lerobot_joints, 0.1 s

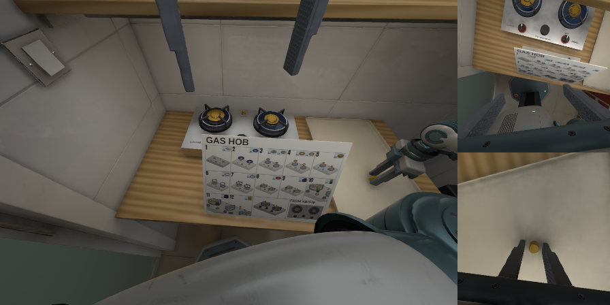R joints 83 114 -103 114 -96 71 -48, 241 -677 22, 0 0 -100, -74 67 0, 37. L joints 130 2 -69 99 -46 100 -71, 310 -96 495, -1 -1 -100, 0 -100 1, 128. Torso joints 670. Base. Camera 124 -24 586, 58 -16 -80, -27 -96 0
{"right_j1.pos": 82.7, "right_j2.pos": 114.3, "right_j3.pos": -103.0, "right_j4.pos": 114.1, "right_j5.pos": -95.8, "right_j6.pos": 70.9, "right_j7.pos": -47.5, "right_grip.pos": 29, "left_j1.pos": 129.8, "left_j2.pos": 2.3, "left_j3.pos": -69.1, "left_j4.pos": 99.4, "left_j5.pos": -46.2, "left_j6.pos": 100.4, "left_j7.pos": -70.9, "left_grip.pos": 100, "t1.pos": 669.5, "forward.pos": 0.0, "left.pos": 0.0, "turn_left.pos": 0.0}

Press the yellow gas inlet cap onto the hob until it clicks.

{"right_j1.pos": 82.6, "right_j2.pos": 114.3, "right_j3.pos": -103.3, "right_j4.pos": 114.2, "right_j5.pos": -96.1, "right_j6.pos": 70.5, "right_j7.pos": -47.3, "right_grip.pos": 29, "left_j1.pos": 129.8, "left_j2.pos": 2.3, "left_j3.pos": -69.1, "left_j4.pos": 99.4, "left_j5.pos": -46.2, "left_j6.pos": 100.4, "left_j7.pos": -70.9, "left_grip.pos": 100, "t1.pos": 669.5, "forward.pos": -0.1, "left.pos": -0.1, "turn_left.pos": 0.0}
